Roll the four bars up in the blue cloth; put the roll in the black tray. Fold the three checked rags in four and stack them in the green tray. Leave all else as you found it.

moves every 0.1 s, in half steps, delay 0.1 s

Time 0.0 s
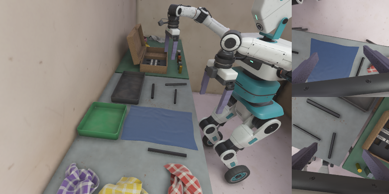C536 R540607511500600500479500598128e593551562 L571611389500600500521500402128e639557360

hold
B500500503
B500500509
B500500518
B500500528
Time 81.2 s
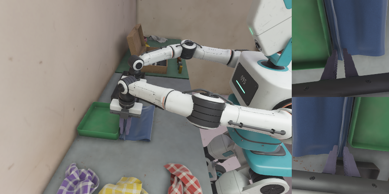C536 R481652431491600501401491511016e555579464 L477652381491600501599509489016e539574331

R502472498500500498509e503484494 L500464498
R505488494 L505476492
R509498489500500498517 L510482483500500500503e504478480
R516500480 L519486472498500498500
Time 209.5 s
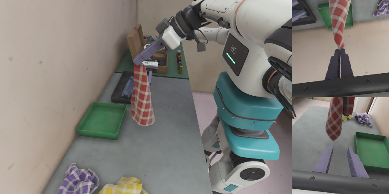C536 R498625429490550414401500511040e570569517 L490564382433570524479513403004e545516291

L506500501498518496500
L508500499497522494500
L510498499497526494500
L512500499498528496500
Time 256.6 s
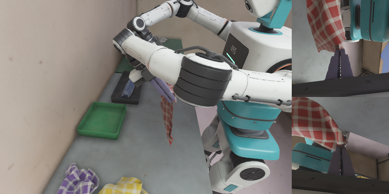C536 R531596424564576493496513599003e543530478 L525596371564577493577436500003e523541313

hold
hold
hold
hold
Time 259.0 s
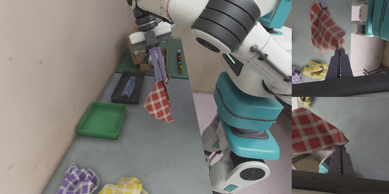C536 R518615409521580443498558581003e553543502 L515576377533593483594467500003e530517324

R477512449472510521500 L486478517490502519500e524460539
R479508453474510519500 L488482517490502517500e520468534
R482506460478508516500 L489486513492502513500e513480528
R485504470483506510500 L491488509495502509500e510490519
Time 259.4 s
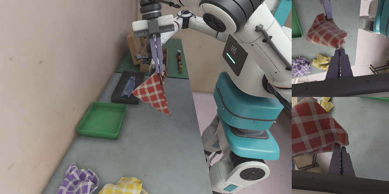C536 R514618398505568427494573568003e554550505 L512571381520595476598480500003e535510331

R492504481489504507500 L493492505497502508500
R497502490 L498496504
hold
hold
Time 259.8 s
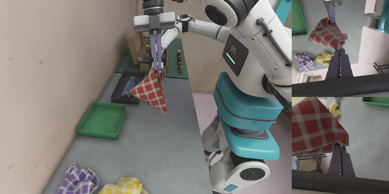C536 R512618393499562421491578561003e554555505 L510570382514595473599485499003e536509334

hold
hold
hold
hold
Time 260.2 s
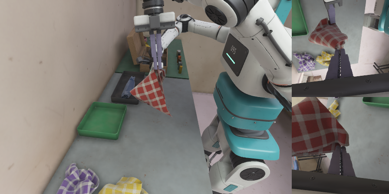C536 R512618393499562421491578561003e554555505 L510570382514595473599485499003e536509334

hold
hold
hold
hold
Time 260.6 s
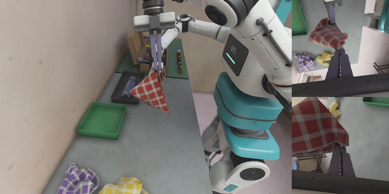C536 R512618393499562421491578561003e554555505 L510570382514595473599485499003e536509334

hold
hold
hold
hold
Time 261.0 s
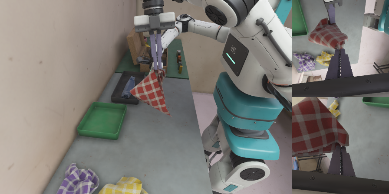C536 R512618393499562421491578561003e554555505 L510570382514595473599485499003e536509334

hold
hold
hold
hold
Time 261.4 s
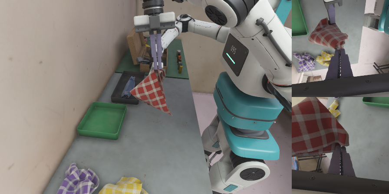C536 R512618393499562421491578561003e554555505 L510570382514595473599485499003e536509334

hold
hold
hold
hold
hold
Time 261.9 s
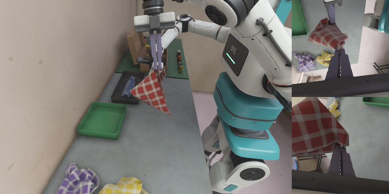C536 R512618393499562421491578561003e554555505 L510570382514595473599485499003e536509334

hold
hold
hold
R499500494498500500500 L500498500498500500500
R498502486496500502500 L500494500
